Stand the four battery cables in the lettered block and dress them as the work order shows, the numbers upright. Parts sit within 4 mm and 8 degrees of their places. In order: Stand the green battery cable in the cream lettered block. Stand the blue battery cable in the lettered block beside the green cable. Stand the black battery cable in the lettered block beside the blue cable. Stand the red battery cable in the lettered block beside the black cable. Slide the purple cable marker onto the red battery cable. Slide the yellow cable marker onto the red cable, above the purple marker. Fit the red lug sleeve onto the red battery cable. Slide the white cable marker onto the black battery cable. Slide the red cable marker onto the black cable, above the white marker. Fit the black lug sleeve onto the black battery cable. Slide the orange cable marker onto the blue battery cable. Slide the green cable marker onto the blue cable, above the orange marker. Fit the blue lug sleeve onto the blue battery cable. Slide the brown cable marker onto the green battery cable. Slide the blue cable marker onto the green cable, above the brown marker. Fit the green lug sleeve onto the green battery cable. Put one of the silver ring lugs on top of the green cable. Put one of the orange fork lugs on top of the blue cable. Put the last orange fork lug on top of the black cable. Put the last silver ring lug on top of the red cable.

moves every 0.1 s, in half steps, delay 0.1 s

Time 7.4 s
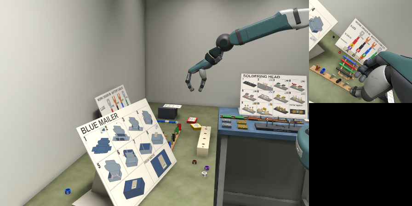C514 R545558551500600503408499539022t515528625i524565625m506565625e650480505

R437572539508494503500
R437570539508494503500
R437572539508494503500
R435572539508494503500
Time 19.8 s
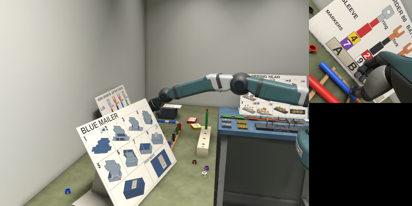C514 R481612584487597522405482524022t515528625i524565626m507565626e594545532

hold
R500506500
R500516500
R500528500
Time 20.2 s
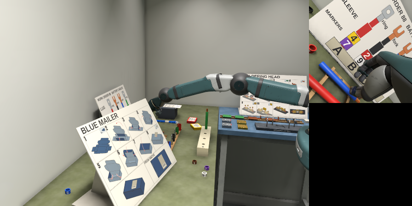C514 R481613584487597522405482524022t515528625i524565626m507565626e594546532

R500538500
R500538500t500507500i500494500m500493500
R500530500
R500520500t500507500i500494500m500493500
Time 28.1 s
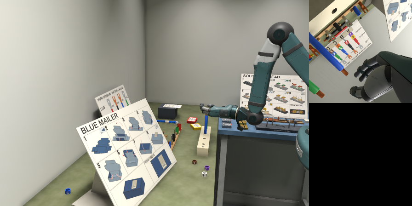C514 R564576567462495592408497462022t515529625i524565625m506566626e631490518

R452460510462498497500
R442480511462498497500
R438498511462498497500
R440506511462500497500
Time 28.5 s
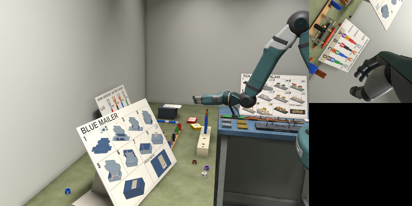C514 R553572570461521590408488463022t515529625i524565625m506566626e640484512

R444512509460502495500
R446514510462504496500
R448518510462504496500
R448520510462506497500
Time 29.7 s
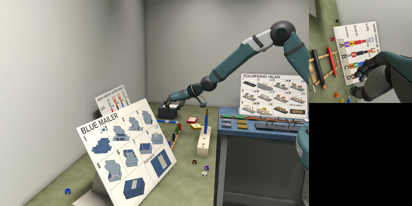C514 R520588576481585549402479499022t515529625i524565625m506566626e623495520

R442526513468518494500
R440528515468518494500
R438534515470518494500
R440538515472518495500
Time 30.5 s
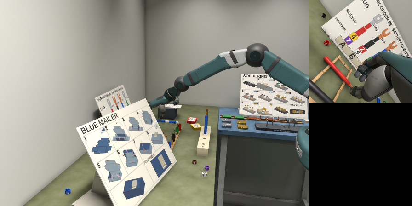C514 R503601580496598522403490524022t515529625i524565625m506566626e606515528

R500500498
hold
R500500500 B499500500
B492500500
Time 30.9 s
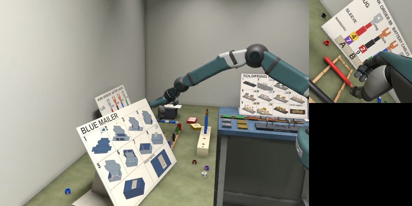C514 R503601580495597522403490524022t515529625i524565625m506566626e606515528

B482500500
B477500500
B484500500
hold
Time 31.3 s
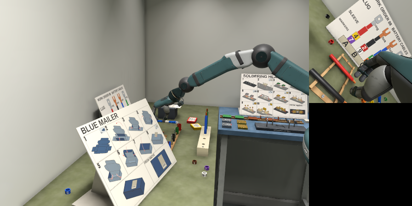C514 R510600576495597522403489524022t515529625i524565625m506566626e613515525

hold
hold
hold
hold
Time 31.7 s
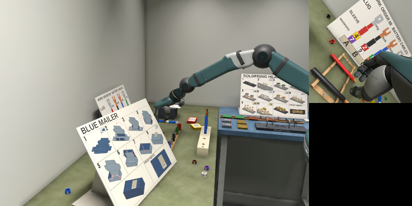C514 R510600577495597522403490524022t515529625i524565625m506566626e613515525

hold
R500512500
R500526500
R500540500
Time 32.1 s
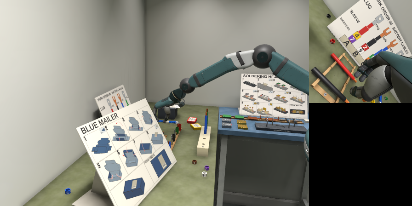C514 R510603577495597522403490524022t515529625i524565625m506566626e612517525

R500546500
R502542500
R500530500
R500516500
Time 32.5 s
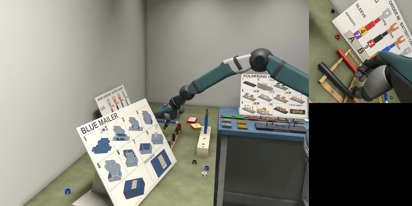C514 R510612577495597522403490524022t515529625i524565625m506566626e610520526

hold
hold
R502518498
R502538498t500506500i500495500m500494500
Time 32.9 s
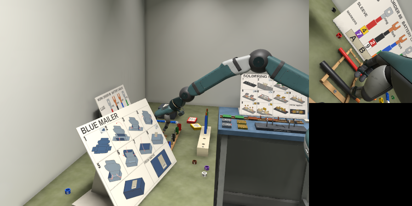C514 R510613577495597522403490524022t515529625i524565625m506566626e610521526

R500550500
R500544500i500494500m500494500
R500526500t500505500i500494500m500494500
Rt501500500i500494500m500494500
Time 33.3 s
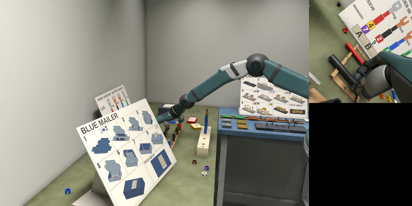C514 R510621576495597522403490524010t514534625i524559626m506558626e608525527

Rt501500500m500499500
R500506500t501506498i499498499m500498498
Rt501512496i499497498m500496497
Rt502515496i498495498m500494497
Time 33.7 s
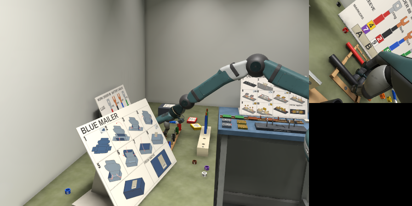C514 R510621576495597522403490524009t514534624i524558626m506558626e608525527

Rt502513496
Ri499494498
R500500500t502511497
R500484500i499495498m499495498
R500462500504498500500t501510497
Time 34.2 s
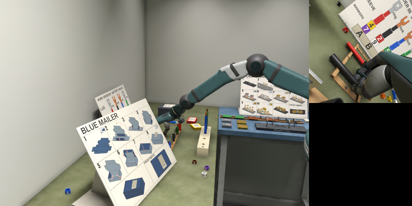C514 R510621576495597522403490524008t515535624i524558626m507558625e608525527

R502440498514490504500t501507498i499497499m500497499
R507432493523482507500
R513434490527480507500
R520440486529480508500t501508498m499496498
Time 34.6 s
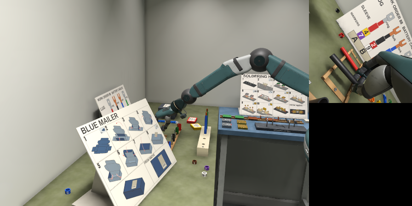C514 R511609576489594532402484514009t515534624i524558626m507558626e613515524

R526450483531480508500t501509497i499495498
R533458480531480508500m499495498
R537466478532482506500
R539472478532482506500t501506499i499497499m500497499
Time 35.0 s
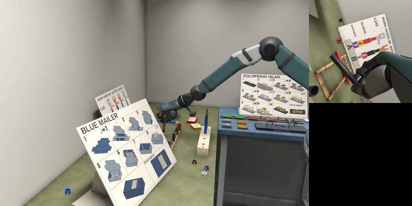C514 R516598573478584550403478495008t515534624i524558625m506558626e620505520

R541480479534484506500
R543484477534484506500
R545488477534486506500t500507498i500497499
R545490477534488506500
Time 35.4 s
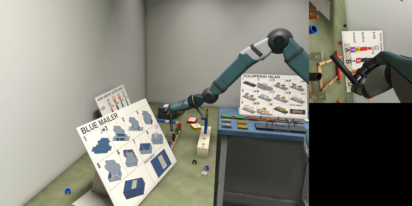C514 R526593568467566567406476476009t515534625i524558625m506558626e625498516

R545494477536488506500
R545496477536488506500
R545498477536490506500
R545498477536492506500t501508498
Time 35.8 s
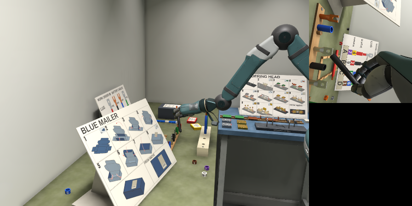C514 R534591564459548578409479464009t515534625i524558625m506558626e627496515

R547500477536492506500
R547502477536494506500i499496499m500496498
R547502477537496506500t500509497
R549500478537496506500
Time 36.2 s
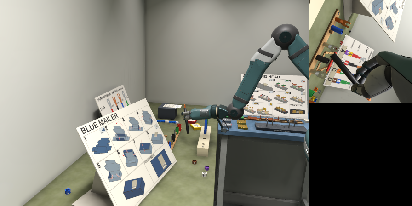C514 R544590558452521585412487454009t515535625i524558626m506558626e626497515

R551500476537498508500
R553500474537498508500i499495498
R555502474536500506500
R555504474534500506500
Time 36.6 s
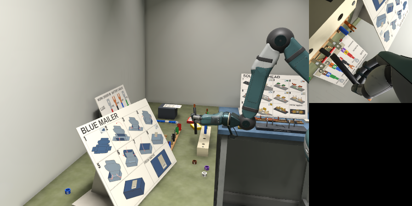C514 R555589553450496587413495450008t514535624i524558625m506558626e621502516

R545514481529502508500
R527524489522502505500
R511518495
hold
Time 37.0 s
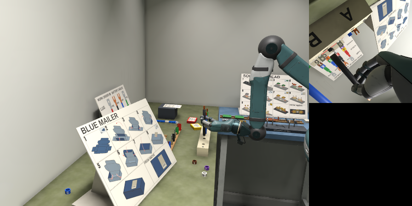C514 R562592550451481585413500450008t514535624i524558625m506558626e615509518

R500500500502500502500
hold
R500500502500500500500
hold
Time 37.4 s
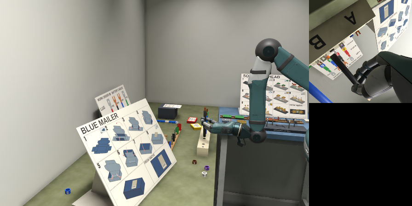C514 R562592550451480585413500450008t514535624i524558625m506558626e614510518

hold
hold
R500504500
R500508500
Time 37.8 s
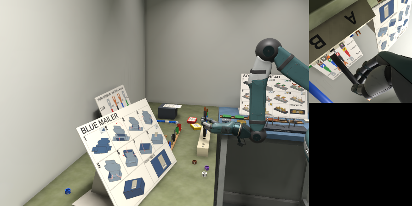C514 R562592550452480585413500451008t514535624i524558625m506558626e614510518

R500510500502500498500
R502510500
R502510498
R500510500
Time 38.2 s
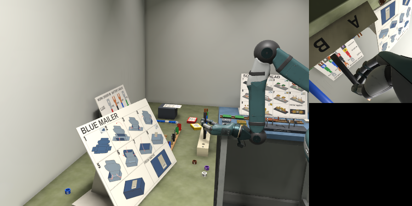C514 R562595550451480585413501451008t514535624i524558625m506558626e613512519

R500510500
R500510500
hold
R500498500t504509498i500496499
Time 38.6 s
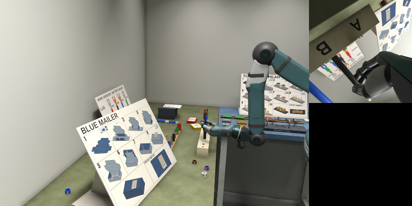C514 R562596550451479585413501451008t512535624i524558625m506558626e612513519

hold
hold
hold
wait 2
R500488500
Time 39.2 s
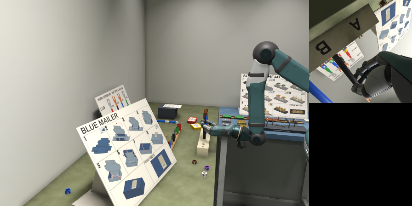C514 R562595550451480585413501451008t514535624i525558626m506558626e612513519

R502480500
R502484500
hold
hold
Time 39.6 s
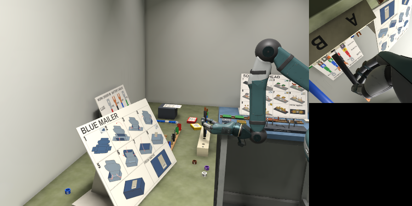C514 R562593550451480585413501451008t514535624i525558626m506558625e614510518

R500498500
hold
R500504500504500502500
R500508498508500503500
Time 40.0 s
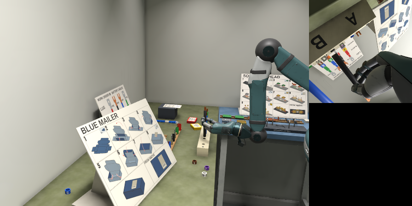C514 R562593550452479585413501451008t514535624i525558626m506558625e613511518

R502512498508500503500
R502510498508500503500
R502510500
R500508500
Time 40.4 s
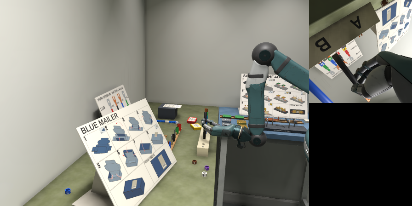C514 R563595549452474584413502451008t514535624i525558626m506558625e610515520

R500510500
R500510500
hold
Rt503509497i498495498
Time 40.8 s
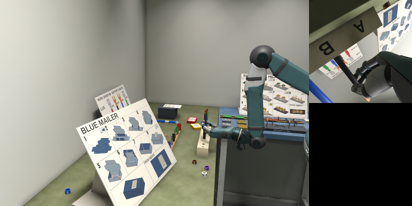C514 R562597549452474584413502451008t514535624i525558626m506558625e609517520

hold
R500500500500500500500
R500502500
R500514500
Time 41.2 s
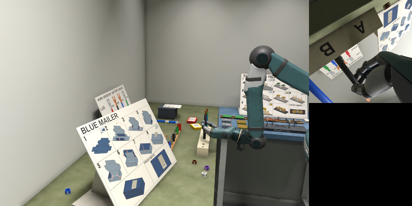C514 R563597549452474584413502451008t514535624i524558625m506558625e609517520

R500526500t502507498i499496499m500497499
R500532502t501502500i500499500m500499500
R500530500t500499500i500501500m500501500
R502518500t500497500i500503500m500503500
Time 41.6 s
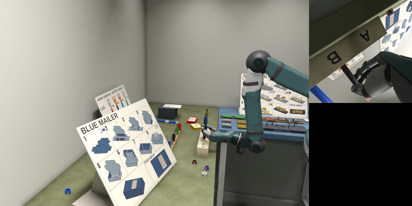C514 R563603549452474584413502451011t515533625i524559626m506558626e606523521

Rt500495500i500505500m500505500
Rt500494500i500506500m500507500
Rt501497500i500504500m500505500
hold
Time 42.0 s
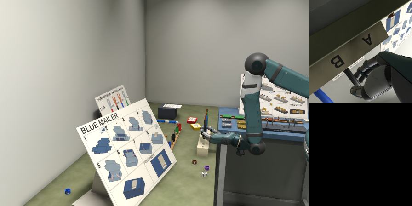C514 R563603549453474584413502451022t515528624i524565626m506565626e606524522

hold
hold
hold
hold
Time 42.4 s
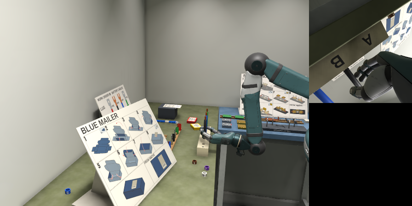C514 R563603549453474584413502451022t515529624i524565626m506565626e606524522

R500480500
R498456500
R500426500
R500408500498500500500
